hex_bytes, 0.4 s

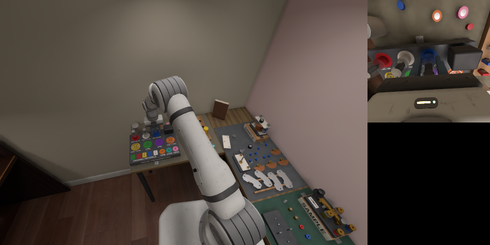R -184 744 623, 0 100 0, 97 0 23, 35. Base. Camera 1528, 0 73 69, 100 0 0

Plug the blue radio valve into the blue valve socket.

80180187E800800800C8D800800800
